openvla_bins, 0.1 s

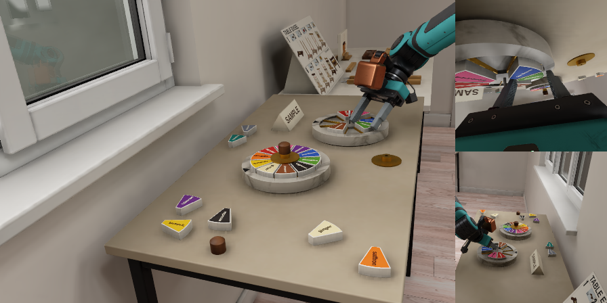R 358 -79 1135, -56 83 -6, 50 28 -82, 61. Camera 447, -10 -92 -38

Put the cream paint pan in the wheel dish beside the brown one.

123 125 116 134 123 123 141
